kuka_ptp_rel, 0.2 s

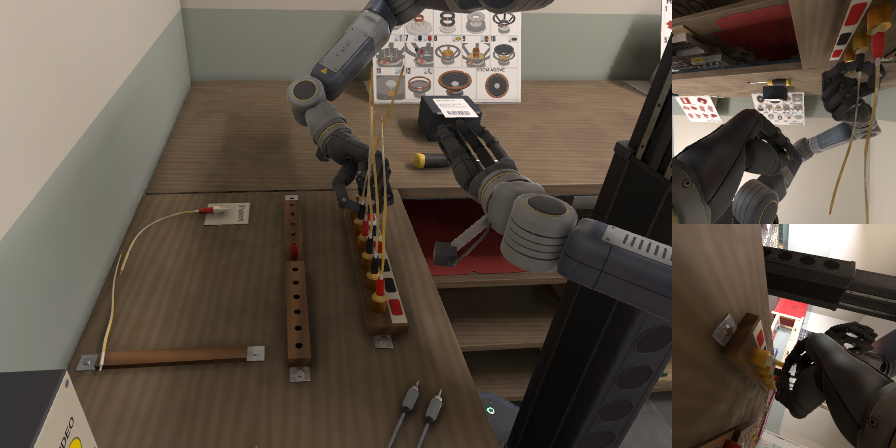R joints 67 74 -124 93 -37 70 -7, 309 -120 58, 22 84 -50, -97 25 0, 0, tips 16 36 106, 19 56 107, 7 45 63, -10 43 56, -22 41 51. L joints -48 -33 3 124 88 -46 130, 197 -106 196, 34 -82 46, 48 57 66, 0, tips 15 -41 123, 22 -51 126, 4 -50 125, -12 -51 122, -27 -53 109. Torso joints 629. Base. Camera 466 542 493, -14 -82 -56, -99 15 3

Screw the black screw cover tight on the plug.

R: PTP_REL {A1 -0.02, A2 0.12, A3 0.08, A4 0.10, A5 0.08, A6 0.00, A7 0.10}
R: SET_thumb({thumb_x -2.9, thumb_y -9.9, thumb_z 7.9})
R: SET_index({index_x -3.0, index_y 9.0, index_z 6.8})
